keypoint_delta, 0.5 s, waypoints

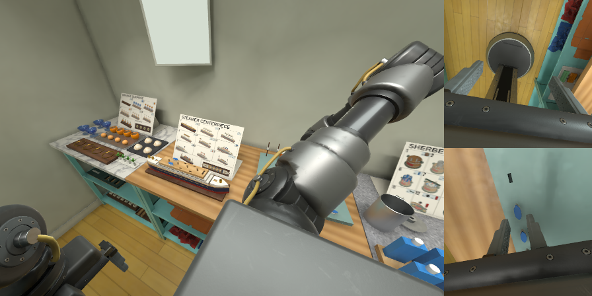R 312 551 423, 0 100 0, 30 0 95, 28. L -228 362 51, 0 100 0, 45 0 89, 110. Base. Head -63 35. Camera 631, 0 58 81, 100 0 0

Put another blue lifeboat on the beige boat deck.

R498545501501499499501499499 L500500500 B500500500
